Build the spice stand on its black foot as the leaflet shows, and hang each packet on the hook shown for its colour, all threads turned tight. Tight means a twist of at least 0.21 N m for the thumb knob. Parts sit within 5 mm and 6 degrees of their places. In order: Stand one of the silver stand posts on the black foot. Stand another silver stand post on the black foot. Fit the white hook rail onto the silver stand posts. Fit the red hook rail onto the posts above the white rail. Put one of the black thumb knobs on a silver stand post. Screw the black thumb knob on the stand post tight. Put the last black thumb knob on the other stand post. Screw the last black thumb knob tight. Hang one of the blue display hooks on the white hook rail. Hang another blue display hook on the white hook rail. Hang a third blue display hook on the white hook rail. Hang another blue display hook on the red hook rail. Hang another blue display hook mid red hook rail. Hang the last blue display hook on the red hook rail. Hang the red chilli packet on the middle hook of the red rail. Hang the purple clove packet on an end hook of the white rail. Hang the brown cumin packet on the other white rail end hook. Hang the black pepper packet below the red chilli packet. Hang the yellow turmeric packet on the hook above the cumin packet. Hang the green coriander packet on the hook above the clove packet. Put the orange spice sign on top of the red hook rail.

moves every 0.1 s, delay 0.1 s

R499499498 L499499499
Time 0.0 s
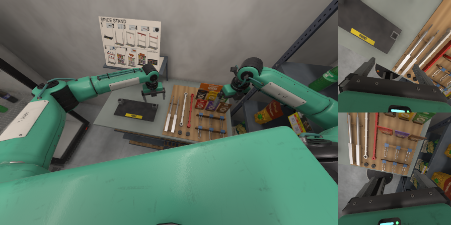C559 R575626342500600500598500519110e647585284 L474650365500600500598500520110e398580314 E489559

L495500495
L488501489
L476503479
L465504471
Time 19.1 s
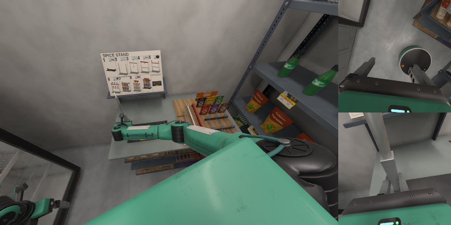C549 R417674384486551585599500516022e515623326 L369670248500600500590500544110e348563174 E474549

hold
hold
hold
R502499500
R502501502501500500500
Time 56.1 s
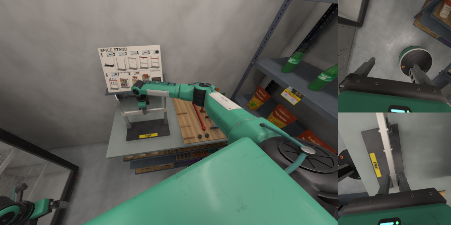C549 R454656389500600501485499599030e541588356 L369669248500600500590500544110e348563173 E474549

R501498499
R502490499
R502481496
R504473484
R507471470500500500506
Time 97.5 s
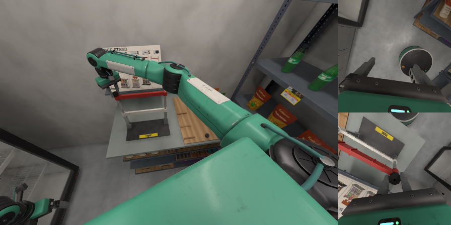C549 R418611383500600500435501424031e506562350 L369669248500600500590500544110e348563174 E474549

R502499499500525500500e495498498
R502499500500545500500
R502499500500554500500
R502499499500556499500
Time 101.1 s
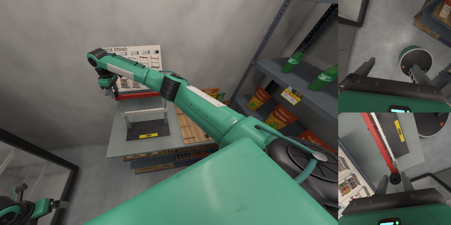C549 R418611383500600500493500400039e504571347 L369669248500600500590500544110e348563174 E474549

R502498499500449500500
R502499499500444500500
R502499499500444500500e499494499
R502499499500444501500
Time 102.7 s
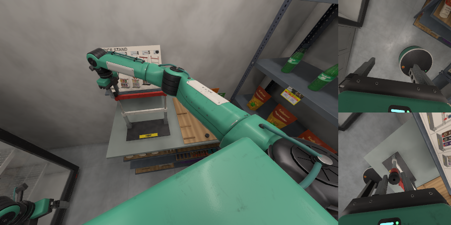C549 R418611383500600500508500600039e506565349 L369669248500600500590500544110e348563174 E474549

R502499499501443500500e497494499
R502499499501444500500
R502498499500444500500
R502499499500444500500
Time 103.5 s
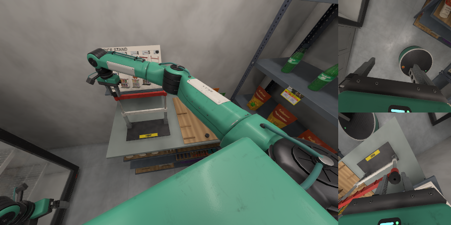C549 R418612383500600501401500513039e506563350 L369669248500600500590500544110e348563174 E474549

R502499499500443500500
R502499499500444500500e497495498
R502499499500458500500
R502498499500479501500
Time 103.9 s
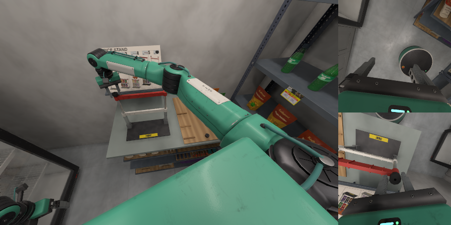C549 R418612383500600500422500437039e506562350 L369670248500600500590500544110e348563174 E474549

hold
R502499499500500500461
hold
hold
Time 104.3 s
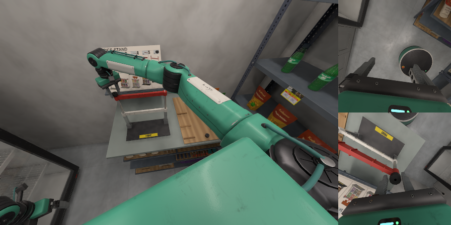C549 R418611383500600500435500424036e506561350 L369669248500600500590500544110e348563174 E474549

hold
hold
R502499500500514501500
R502499500500536501500
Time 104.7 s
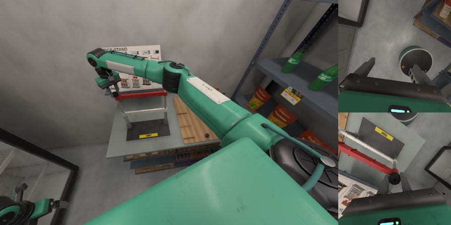C549 R418611383500600500430500429031e506561350 L369669248500600500590500544110e348563174 E474549

R502499499500551500500
R502499499500555500500
R502499499500556500500e496500498
R502499499500556500500
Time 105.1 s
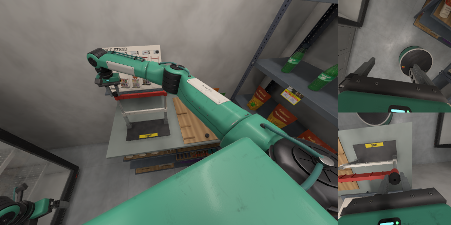C549 R418611383500600500400500497031e506563350 L369669248500600500590500544110e348563174 E474549

R502499499500557500500
R502499499500556500500
R502499499500556500500e495500498
R502499499500556500500
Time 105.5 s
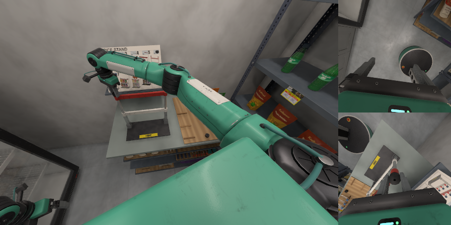C549 R418611383500600500429500570031e506563349 L369669248500600500590500544110e348563173 E474549

R502499500500557500500
R502499500500557500500
R502499499500556500500
R502499499500556500500e496502497
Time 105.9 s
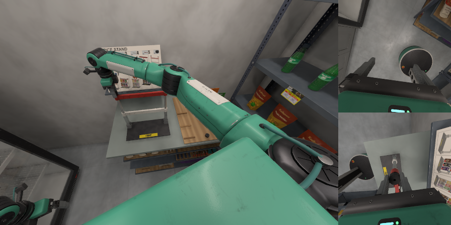C549 R418611383500600500502500600031e505565349 L369669248500600500590500544110e348563173 E474549

R502499499500556500500
R503499499500556500500
R503499499500556500500e496503498
R502499500500556500500
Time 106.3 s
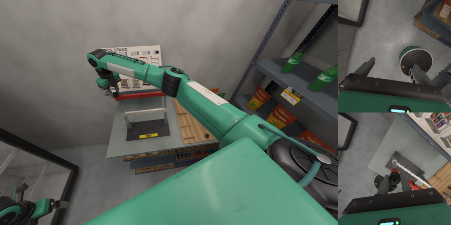C549 R418612383500600500573500568031e505567349 L369670248500600500590500544110e348563174 E474549

R502499500500556500500
R502499499500556500500e495501498
R502499499500556500500
R502499499500557500500
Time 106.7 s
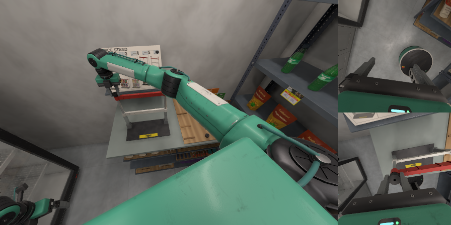C549 R418611383500600500600500495031e505567349 L369669248500600500590500544110e348563174 E474549

R502499499500557500500
R502499499500556500500e495502497
R502499499500556500500
R502499499500556500500
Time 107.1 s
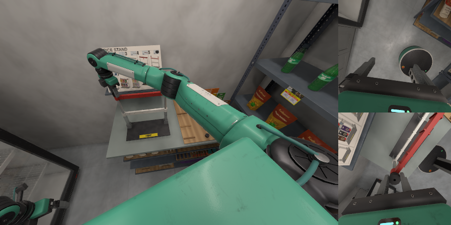C549 R418612383500600500565500424031e505569348 L369670248500600500590500544110e348563174 E474549

R502499499500556500500
R502499499500556500500e496502497
R502499499500542500500
R502499499500521500500
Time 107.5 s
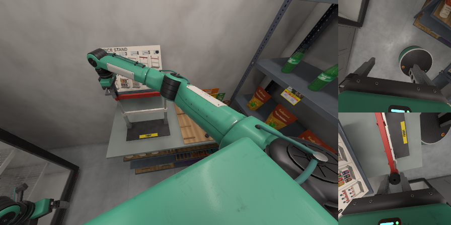C549 R418612383500600500497500400031e504571348 L369669248500600500590500544110e348563174 E474549

hold
hold
R502499499500499500510
R502499500500499500508
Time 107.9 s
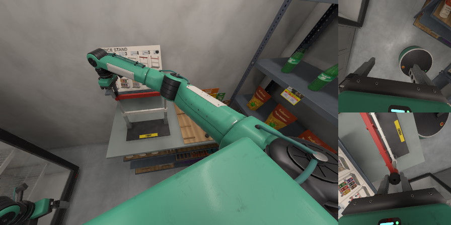C549 R418612383500600500492500400032e504571348 L369669248500600500590500544110e348563174 E474549

hold
R502499499500486501500
R502499498500465501500
R502499499500450500500
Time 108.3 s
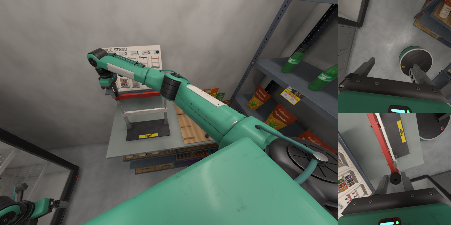C549 R418612383500600500515500401039e504571348 L369669248500600500590500544110e348563174 E474549

R502499499500445500500e498492499
R502499499500444500500
R502499499500444501500
R502499499500445501500
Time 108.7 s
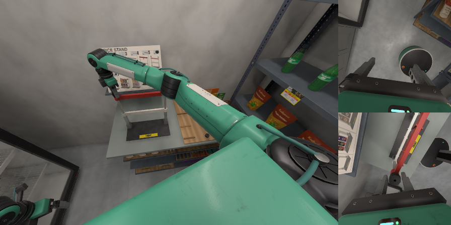C549 R418612383500600500581500441039e505569348 L369670248500600500590500544110e348563174 E474549

R502499499500445500500
R502498499500445500500e496491499
R502498499500444500500
R502499500500444501500
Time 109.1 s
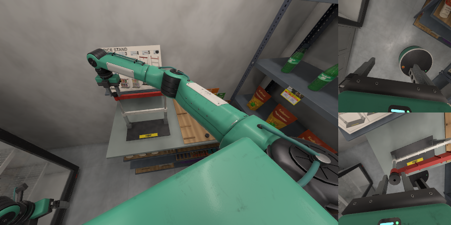C549 R418612383500600500600500507039e505567348 L369669248500600500590500544110e348563174 E474549

R502500499500445501500
R503499499500445500500
R502499499500444500500e495494498
R502499499500444500500
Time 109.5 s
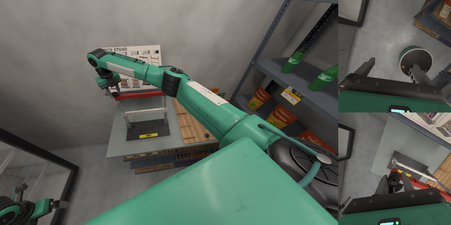C549 R418612383501600500565500576039e505566349 L369669248500600500590500544110e348563174 E474549

R502498499500444501500
R502499499500445501500
R502499500500445500500
R502499499501444500500e496494499
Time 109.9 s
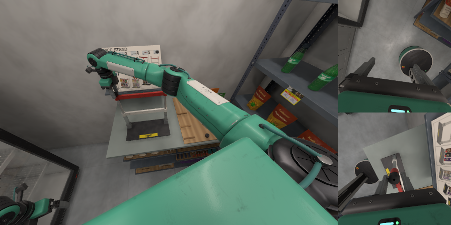C549 R418612383500600500481500598039e505565349 L369669248500600500590500544110e348563174 E474549

R502499499500444500500
R502499499500444501500
R502499499500445501500
R502499499500458501500
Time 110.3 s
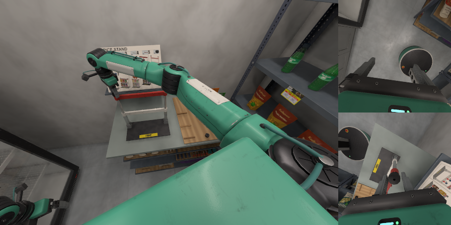C549 R418611383500600500416500554039e506563349 L369669248500600500590500544110e348563173 E474549

R502499499500480500500
R502499499500495500500
R502498499500500500461
hold
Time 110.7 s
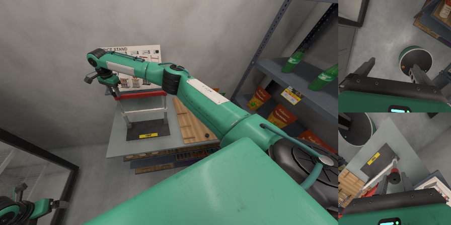C549 R418611383500600500408500538038e506563349 L369669248500600500590500544110e348563173 E474549

hold
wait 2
R502499499500513500500e495496498
R502499499500534500500
R502499499500548500500
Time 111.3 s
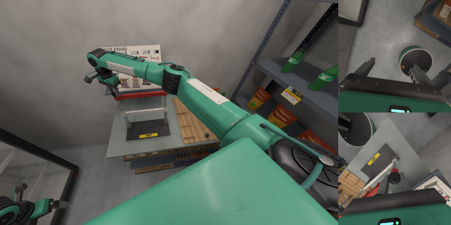C549 R418612383500600500413500550031e506563349 L369669248500600500590500544110e348563173 E474549

R502499499500553500500
R502499499500553500500
R502499499501553500500
R502499499501554500500e495501498
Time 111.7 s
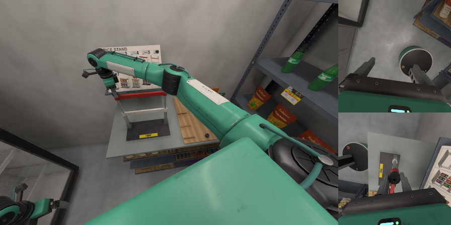C549 R418612383500600500471500596031e505565349 L369669248500600500590500544110e348563173 E474549

R502499499500554499500
R502499500500553500500
R502499500500553500500e495501498
R502499500500553500500
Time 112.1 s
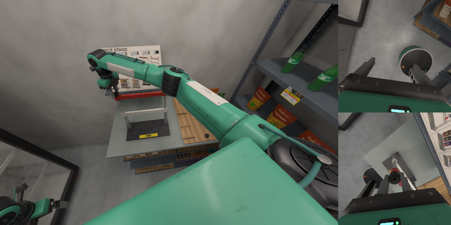C549 R418612383500600500537500593031e505566349 L369670248500600500590500544110e348563174 E474549

R502499499500553499500
R502499499501554499500
R502499499501554499500e496500497
R502499499500553500500
